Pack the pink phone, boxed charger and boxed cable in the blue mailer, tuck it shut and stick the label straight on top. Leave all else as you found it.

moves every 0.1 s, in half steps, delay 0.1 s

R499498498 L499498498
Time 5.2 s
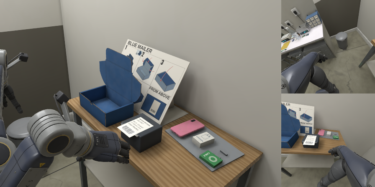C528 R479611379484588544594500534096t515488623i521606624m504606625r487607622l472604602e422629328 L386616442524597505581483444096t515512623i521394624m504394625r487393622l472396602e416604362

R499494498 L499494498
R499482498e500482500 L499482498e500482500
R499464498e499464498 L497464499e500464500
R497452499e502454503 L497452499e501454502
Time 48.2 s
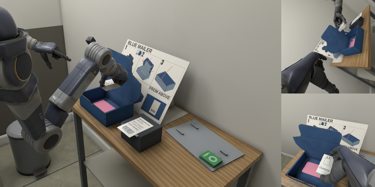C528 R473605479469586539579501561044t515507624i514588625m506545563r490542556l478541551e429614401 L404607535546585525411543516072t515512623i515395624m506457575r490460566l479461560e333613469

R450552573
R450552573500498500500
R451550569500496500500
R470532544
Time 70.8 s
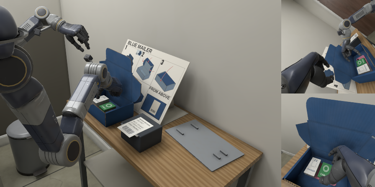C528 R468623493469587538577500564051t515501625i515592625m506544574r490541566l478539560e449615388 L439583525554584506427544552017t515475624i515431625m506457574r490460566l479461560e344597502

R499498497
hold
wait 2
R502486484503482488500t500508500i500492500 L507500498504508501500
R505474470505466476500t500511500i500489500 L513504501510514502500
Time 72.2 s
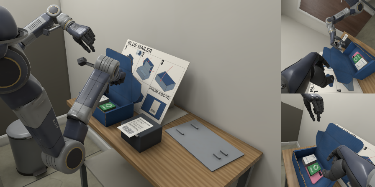C528 R473610480486594532522472593019t515523624i515570625m506543574r490540566l479539559e452616382 L445586526554584506441533574017t515475624i515431625m506457574r490460566l479461560e351590510

R520470476505458472500t501509499i501493499m500500498r500500498l500500499 L513504499510516502500
R523472479505458472500t500501500i500499500m500500501r501500500l500499500 L513504499512516503500
R527474485506460474500i500503501m500500501r500500501l500500501 L514504501513516501500
R530476490506460474500l500500501 L514504501511516500500
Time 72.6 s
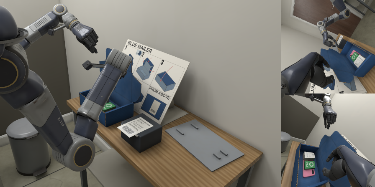C528 R478603475497594533481467593013t515527624i516566625m506543574r490540565l479539559e462612383 L449587527554584506453524585017t515475624i515431625m506457574r490460566l479461560e356586514

R528478494505460472500e551470507 L513504501510516502500
R529480498505460472500e551468507 L513504501510516502500
R530482501506460474500 L514504501511516500500
R532484502506460474500 L514504501511516500500
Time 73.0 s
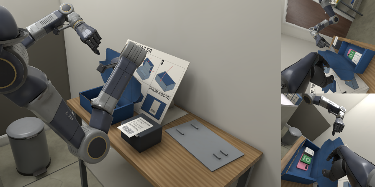C528 R485598474506593537447472580017t515524624i516569626m506543574r490540566l479539560e472605384 L452589528554584505464517592017t515475624i515431625m506457574r490460566l479461560e361582516

R535484505507460472500 L514504501510514502500
R536484508505462472500 L515504500510514502500
R536484508504462474500 L514504501511516500500e522476511
R536484506506460474500 L514504501513516501500
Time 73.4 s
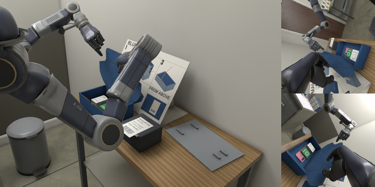C528 R493595476512589543424481562017t515524624i516569626m506543574r490540566l479539560e479598387 L456590529554584506473511596017t515475624i515431625m506457574r490460566l479461560e365579518

R536484506507460472500 L513504501513516501500
R534490507504462474500 L513508501510516502500
R519522501503474482500 L504532500508512501500
R504552495501490492500 L497554497504506500500
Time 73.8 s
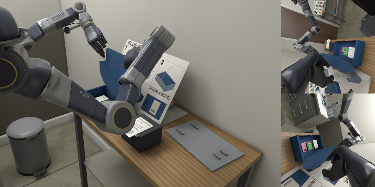C528 R501592478515585551406496535017t515524624i516569626m506543574r490540566l479539560e487588392 L459591530554584506486502599017t515475624i515431625m506457574r490460566l479461560e369575519

R495556491501504503500 L491556494496496499500
R493544491503516510500 L490544494490484498500
R491524490504528517500 L490524492483472500500e472534485
R490504492506538522500 L491504490477464498500e468534483
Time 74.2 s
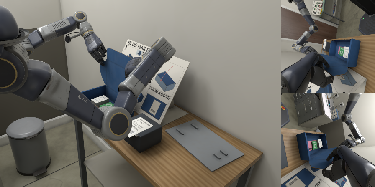C528 R501603477516584552407496535017t515524624i516569626m506543574r490540566l479539560e483594389 L458603529554584506483504598017t515475624i515431625m506457574r490460566l479461560e367582516

R490496492508540524500 L491494490475460497500e468538477
R490494494509540525500t500501500 L491492490474458496500e470538473
R490494494509542525500 L494494489474460496500
R488494493508542524500t501502500i499500499 L492496486474460496500
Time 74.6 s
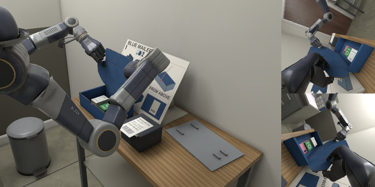C528 R499604476516584552423477560018t514523624i516569626m506543574r490540566l479539560e475603384 L456603527554584506455523587018t514476624i515431625m506457574r490460566l479461560e359590511

R485496494508540523500 L492496486473460498500t502499500
R486496497510540523500t503503500 L494494487473460498500t503499500
R486496497509540525500 L495496485475460497500
R486496499508540524500i499500500 L496496483475458497500t504498500
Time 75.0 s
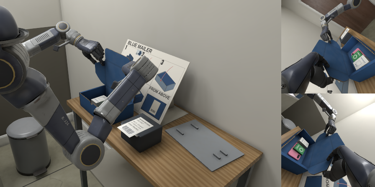C528 R497603475516584552452461578018t513523624i515569625m506543574r490540566l479539560e464611380 L455603525554584505432539562018t513477624i515431625m506457574r490460566l479461560e354599503

R483496500508540524500t503507499i500496500m500500499r500500499l500500499 L498498482474458496500
R480498503508540524500t503510498i501493499m500500497r500500497l501500497 L500498478474462496500e488532454
R472500511507536520500 L505498470477466498500t504497500
R467500519506528517500t502505499i500496499m500500497r500500497 L513500462483472500500
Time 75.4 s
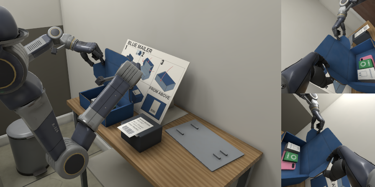C528 R493602476516584552486450586014t513526624i516567625m506543573r490540565l479539559e453616378 L455602522554584506419550530018t514477625i515431625m506457574r490460566l479461560e350607492

R464498527505516510500t502502500i499500500m500500497r500500497l500500498 L521500459490484498500
R469498529502508505500t502496501i499506501m500500502r500500502l500500502 L524500462494492498500t503496499
R481500521t502495501r500500502l500500502 L518500475
L506500491t502496499
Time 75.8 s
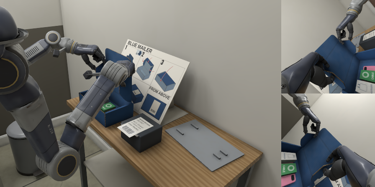C528 R487602481516584552504447585012t513526624i516565624m506543570r490540562l479539556e448618378 L459602514555584506416554513018t516477625i515431625m506457574r490460566l479461560e351612485

R508500486499496497500t503498500m500500502r500500502l500500502 L487498510504504501500
R519498467498492495500t503500500 L473496524504506501500
R512486459498492495500t503501500l500500501 L467486517504508500500t501497500
R493470458500494496500 L464474505506508500500t500498500
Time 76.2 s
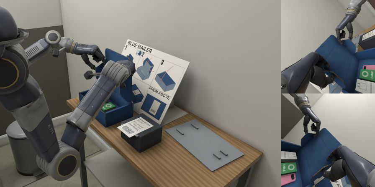C528 R488602479516584552500448585019t515522625i515569625m506543574r490540566l479539559e448617378 L457602516554584506416553515016t517475624i515431625m506457574r490460566l479461560e351611486

R473456459t502502500 L458462488
R459448467499500502500t501502500 L457454479499502502500t499500500e479490509
R459450490498512516500t499502500 L474454494486502508500t499501500
R461454517497522529500t498501500 L497460518474502516500t499502500
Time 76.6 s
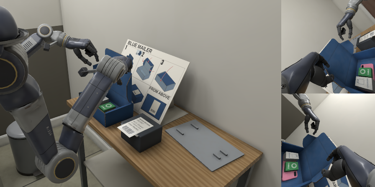C528 R482592470515584552500448585017t517524625i515569625m506543574r490540566l479539560e449617378 L447593514553584505417552519015t516473624i515431625m506457574r490460566l479461560e347608490

R465458534495528535500 L516472536467500519500t499502500
R470460538494530536500 L523482546464500520500
R474458539497530535500e546468559 L524494548463500522500
R478458541499528536500 L525508546463500522500
